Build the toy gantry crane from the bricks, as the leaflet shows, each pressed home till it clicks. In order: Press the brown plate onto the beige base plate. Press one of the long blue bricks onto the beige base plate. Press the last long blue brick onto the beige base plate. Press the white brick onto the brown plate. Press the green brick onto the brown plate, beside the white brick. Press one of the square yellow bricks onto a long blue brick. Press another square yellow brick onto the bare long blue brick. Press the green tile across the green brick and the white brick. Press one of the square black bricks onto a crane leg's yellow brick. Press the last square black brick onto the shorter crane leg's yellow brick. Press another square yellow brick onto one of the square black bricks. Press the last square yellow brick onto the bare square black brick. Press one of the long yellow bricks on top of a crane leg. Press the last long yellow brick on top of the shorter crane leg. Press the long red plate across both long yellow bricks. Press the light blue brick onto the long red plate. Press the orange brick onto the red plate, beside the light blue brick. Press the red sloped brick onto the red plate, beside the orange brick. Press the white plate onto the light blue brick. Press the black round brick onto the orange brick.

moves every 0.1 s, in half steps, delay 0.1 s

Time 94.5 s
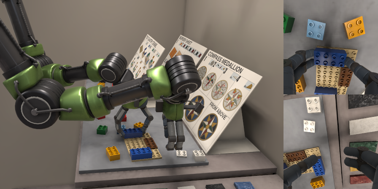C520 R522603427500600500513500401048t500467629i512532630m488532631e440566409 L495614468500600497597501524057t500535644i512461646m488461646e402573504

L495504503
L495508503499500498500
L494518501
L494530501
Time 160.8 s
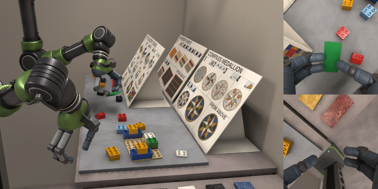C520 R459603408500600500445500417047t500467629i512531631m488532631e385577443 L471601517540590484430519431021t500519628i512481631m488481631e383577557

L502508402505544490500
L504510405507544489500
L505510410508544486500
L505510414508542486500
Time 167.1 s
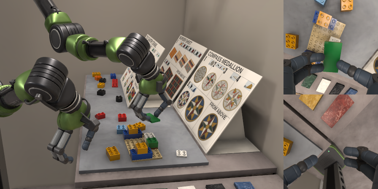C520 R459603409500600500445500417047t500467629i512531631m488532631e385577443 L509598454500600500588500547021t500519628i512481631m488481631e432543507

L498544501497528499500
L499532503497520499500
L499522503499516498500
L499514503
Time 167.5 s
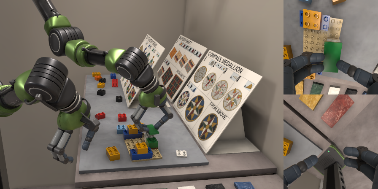C520 R459603409500600500445500417047t500467629i512531631m488532631e385577443 L510607454500600499596500528021t500519628i512481631m488481631e430547510

L497506502
hold
hold
L498498501498500501500
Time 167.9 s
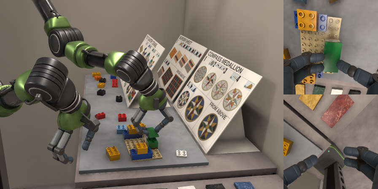C520 R459603409500600500445500417047t500467629i512531631m488532631e385577443 L510609454501600499597499525021t500519628i512481631m488481631e430547510

hold
hold
L498506501504502500500
L497514499509504499500
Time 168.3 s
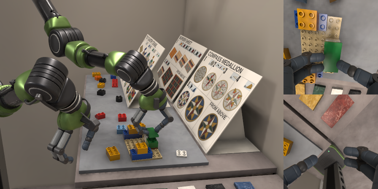C520 R459603409500600500445500417047t500467629i512531631m488532631e385577443 L510609454500600499597500525021t500519628i512481631m488481631e430547510

L497518499
L497514499
hold
L498504504
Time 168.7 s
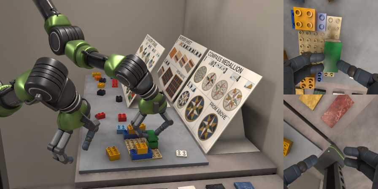C520 R459603409500600500445500417047t500467629i512531631m488532631e385577443 L510612453500600503597499524021t500519628i512481631m488481631e431545508

L498504504
hold
L498504504
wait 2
Lt500499500i500501500m500501500
L498502504t500500501i500501500m500501500
L498500504t500502500i500498500m500499500
L498496504t500503500i500497500m500497500
L498488504
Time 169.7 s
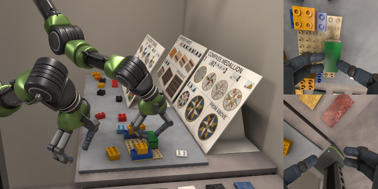C520 R459603409500600500445500417047t500467629i512531631m488532631e385577443 L510612453501600502597499524021t500519628i512480631m488481631e431545508

L497480502
L497480502t500502501i500499500
Lm500499500
hold
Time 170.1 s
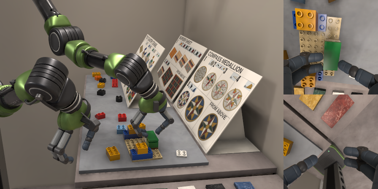C520 R459603409500600500445500417047t500467629i512531631m488532631e385577443 L509610454501600503597499524027t500522628i512478631m488478631e430545508

hold
L499498503t500496501i500505500m500505500
L499498506498500501500
L500498507t500495500i500505500m500505500
Lt500494500i500505500m500505500
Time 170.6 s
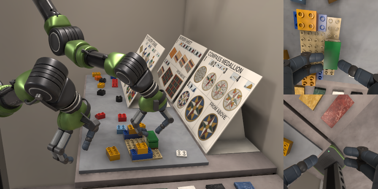C520 R459603409500600500445500417047t500467629i512531631m488532631e385577443 L510610454500600502597499524021t500520630i512481631m488481631e430546509

L499498506497500499500t500494500i500505500m500505500
L497498507t500495500i500505500m500505500
L498500508497500499500t500495500i500506500m500505500
L498500508t500497499i500502499m500502499
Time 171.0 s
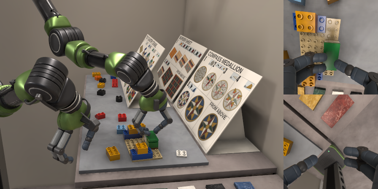C520 R459603409500600500445500417047t500467629i512531631m488532631e385577443 L510610455500600501597500524011t500514630i512486631m488486631e430546510

L499502506498500501500t500493495i500505497m500505497
L498506504t500499500i500501500m500502500
L497522502
L497536502
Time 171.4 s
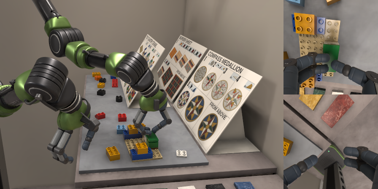C520 R459603409500600500445500417047t500467629i512531631m488532631e385577443 L510610455500600500597500524001t500508627i512490629m488490629e430547510

L498534501
L495532503t500503502
L495530503
L495522503t500504504
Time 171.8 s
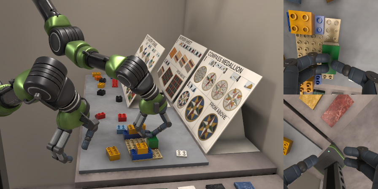C520 R459603409500600500445500417047t500467629i512531631m488532631e385577443 L510613455501600500597500524001t500509627i512490629m488491629e431546510

R503500501 L495506503t500504504i500499502m500499502
L495488503t500502502i500499501m500499501
L495484503t500499501i500501500m500501500
Lt500497499i500503499m500503499
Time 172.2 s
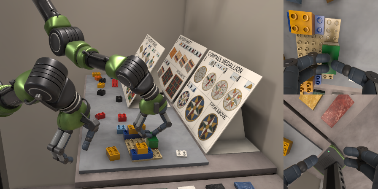C520 R459603409500600500445500417047t500467629i512531631m488532631e385577443 L510613455500600500597500524001t500509628i512490630m488491630e430546510

Lt500501501i500500501m500500501
Li500499501m500499501
hold
hold
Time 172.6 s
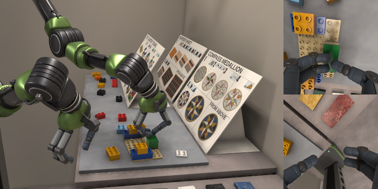C520 R459603409500600500445500417047t500467629i512531631m488532631e385577443 L510611455500600500597500524001t500509629i512491630m488491630e430547510

L498480501t500502500i500498500m500498500
R499498506 L495462508t500510500i500490500m500490500
R497498521500494500500 L484448531500494500500t500518500i500482500m500482500
R493498542500488500500 L471446563500488500500t500520500i500480500m500480500
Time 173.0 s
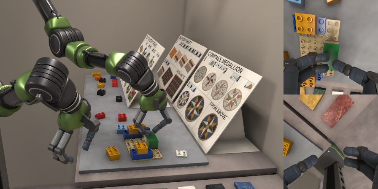C520 R459603409500600500445500417047t500467629i512531631m488532631e385577443 L510609455500600500597500524007t500513629i512488631m488488631e430548511

R494500573500478500500 L456460599500482500500
R492500600500470500500 L445478627500478500500
R491502626500462500500 L438494645500476500500
R489502641500456500500 L435500649501476502500
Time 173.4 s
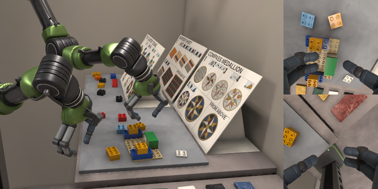C520 R459603419500600500454500411047t500467629i512531631m488532631e381577446 L504601470500600500595500532045t500532629i512469631m488469631e422558521

R489502648502454499500 L434502650501476502500
R490502653502454499500 L433502648501476502500
R490504653502454499500 L433502648501476502500
R491504655502452499500 L435502649501476502500
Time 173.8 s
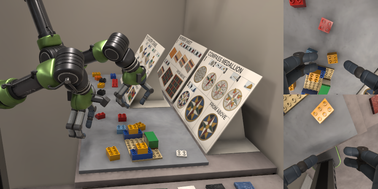C520 R458603444500600499480499402047t500467629i512531631m488532631e376577448 L493601495500600499589500546047t500533629i512468631m488468631e410570536

R491504655503452501500 L435502649501476502500
R491502655503452501500 L435502649503476501500
R491502655503454501500 L435502649503476501500
R490502653503454501500 L435502649503476501500
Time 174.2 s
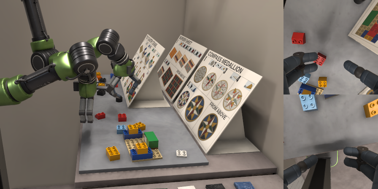C520 R456604471500600499509499400047t500467629i512531631m488532631e377577447 L482602521500600499582500558047t500533629i512468631m488468631e396575549

R490502653503452501500 L434500647501476502500
R491502655504452500500 L434500647501476502500
R491504655504452500500 L433500646500476500500
R491504655503454501500 L434502647502476499500
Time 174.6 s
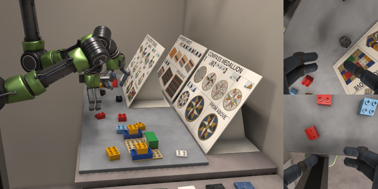C520 R455605498500600499537499407047t500467629i512532631m488532631e386577451 L471602547500600499572501569047t500533629i512468631m488468631e381577557

R491502655503454501500 L433502646503476501500
R492502653503452501500 L436502646503476501500
R492502653503452501500 L435502645503476501500
R492502653502452499500 L436502646503476501500
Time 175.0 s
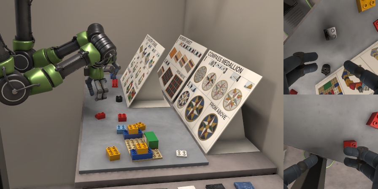C520 R454606525500600499561500421047t500467629i512532631m488532631e398574462 L460602573500600499562501579047t500533629i512468631m488468631e369576557

R491500655502454499500 L436500646503476501500
R491500652503454501500 L436500646503476501500
R491502647503454501500 L436500642503478501500
R491506636503456501500 L439500633503480501500
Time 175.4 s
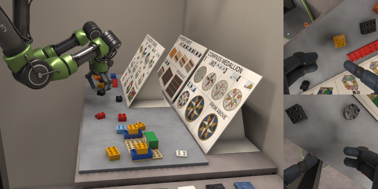C520 R453607552500600499581499442047t500467629i512532631m488532631e409566480 L450602599500600499550501587047t500533629i512468631m488468631e367576552

R492512611503464501500 L448500613502482499500
R494520584503472501500 L459500589503486501500
R496522550502480499500 L472500560503490501500
R497520525503488498500 L483498537503494501500
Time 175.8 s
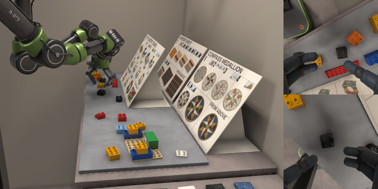C520 R452609573499600499593500462047t500467629i512532631m488532631e417553498 L441603620500600499540501592047t500533629i512468631m488468631e372577551

R497512507
R500504500502498499500
hold
L497500499
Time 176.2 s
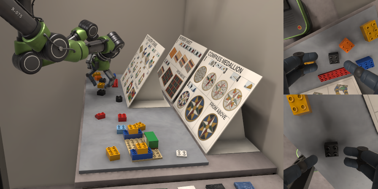C520 R452612577500600500594500467047t500467629i512532631m488532631e418550501 L439603625500600499537501593047t500533629i512468631m488468631e374577552

hold
hold
hold
R498498497 L498498497
R499498494 L499498494
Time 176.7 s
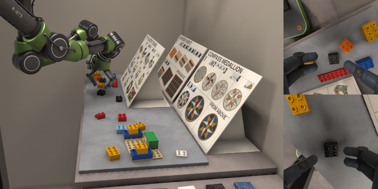C520 R452612577500600500595500467047t500467629i512532631m488532631e418549501 L439603625500600500537500593047t500533629i512468631m488468631e374577552

hold
L498498497
hold
hold
R497522499t500505500i500495500m500495500
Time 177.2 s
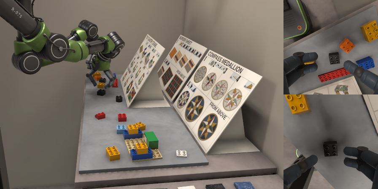C520 R452612576500600500595500467047t500467629i512532631m488532631e418550501 L439603625500600500537500593047t500533629i512468631m488468631e374577552

R500544500
R499552498t500505500i500495500m500495500
R499540498t500505500i500495500m500495500
R499522498t500505500i500495500m500495500
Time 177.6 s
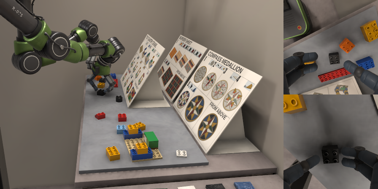C520 R452619576500600499595500467038t500472629i512527631m488527631e419549502 L439603625500600500537500593047t500533629i512468631m488468631e374577552

Rt500505500i500495500m500495500
Rt500505500i500495500m500495500
Rt500500501i500495500m500495500
Rt500504498i500497499m500497499
Rt500513493i500491496m500492496
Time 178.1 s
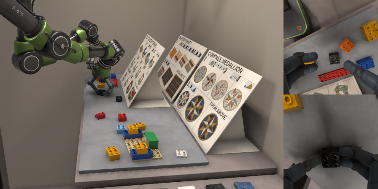C520 R452621576500600500595500467028t500476630i512522631m488522631e419548502 L439603625500600500537500593047t500533629i512468631m488468631e374577552

Rt500521486i500486492m500487492
R496496498500498500500t500521486i500485492m500485492 L499498498500498500500
R498480497t500520487i500483491m500483492 L509504499500492500500
R498464489500492500500t500519489 L521512499500486500500
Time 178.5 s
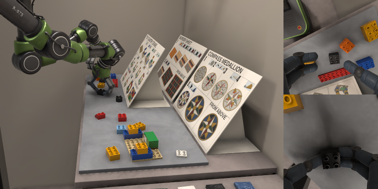C520 R452621576500600500595500468025t500479627i512521630m488521630e419548502 L439603625500600500537500593047t500533629i512468631m488468631e374577552

R499452461500480500500 L533526500502476499500
R505454429503468498500 L542536502502470499500
R529466414518462484500 L534542502502470499500
R556478413535462466500 L522538501500474500500
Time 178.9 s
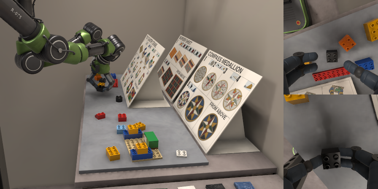C520 R452614571500600500597500477025t500479627i512521630m488521630e417552498 L444607625500600500525500597047t500533629i512468631m488468631e376577555

R577486412540458451500 L509522499
R586486408536454444500 L502508499
R590482403521448440500
R591482400508446438500
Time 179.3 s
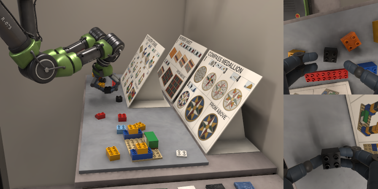C520 R465611556522595524597478500025t500479627i512521630m488521630e411565481 L447612625500600500514500599047t500533629i512468631m488468631e378577557

R589484397493442440500
R586486392481440443500
R579486385471440450500t500518491
R570486378461440456500
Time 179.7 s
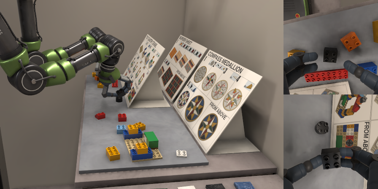C520 R481608539543583536578446531025t500479627i512521630m488521630e406570470 L447612625500600500514500599047t500533629i512468631m488468631e378577557

R559486368452440464500
R551488359444442474500
R541490351440446483500
R532490348439450493500
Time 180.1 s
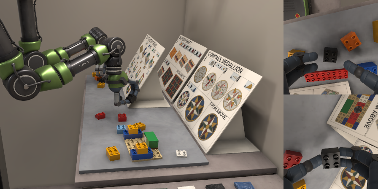C520 R492605516548581532546445569025t500479628i512521630m488521630e404572464 L447612625500600500514500599047t500533629i512468631m488468631e378577557

R520490344440456507500
R511488344443460514500
R503488342449466525500
R498488343456470532500
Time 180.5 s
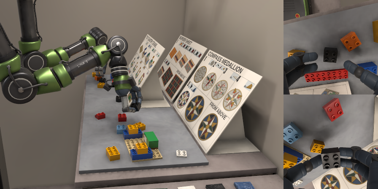C520 R496604489540590516522474594025t500479628i512521630m488521630e404573460 L447612625500600500514500599047t500533629i512468631m488468631e378577557

R493490342466472540500
R492490344474472545500
R503492350484470543500
R516494360492466536500
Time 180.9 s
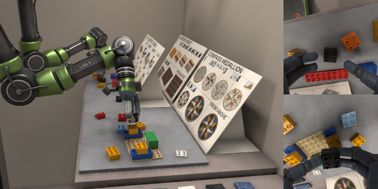C520 R495602461517599501507498600025t500479628i512521630m488521630e407572456 L447612625500600500514500599047t500533629i512468631m488468631e378577557

R532502385496464524500
R538512415497466511500
R531520448498474501500
R518522472499482498500
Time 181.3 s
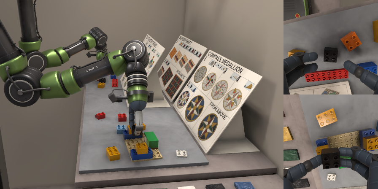C520 R499603440500600499486501599025t500479628i512521630m488521630e413570451 L447612625500600500514500599047t500533629i512468631m488468631e378577557

L497500499
hold
Ri500482490m500483491
R500500500
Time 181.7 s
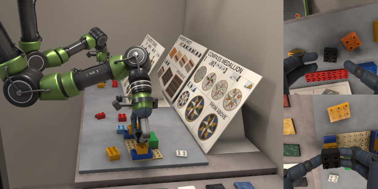C520 R501606437500600499478501598025t500479628i512521630m488521630e413570449 L447612625500600500514500599047t500533629i512468631m488468631e378577556

hold
R500502500 L499502498t500496500i500504500m500504500
R502508499507498500500 L499522498t500495500i500505500m500505500
R503516498512494500500 L501544497i500505500m500505500
R503518498512496500500 L501550497t500495500i500505500m500505500
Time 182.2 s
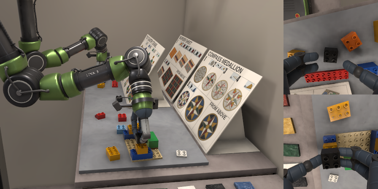C520 R501606437500600500478500598025t500479628i512521630m488521630e413570449 L447613625500600500514500599042t500530629i512471631m488471631e378577556

R500514500 L502540499t500495500i500505500m500505500
R497508499 L500522500t500495500i500505500m500505500
R494506499 L497510499t500495500i500505500m500505500
R494512499 Lt500495500i500505500m500505500
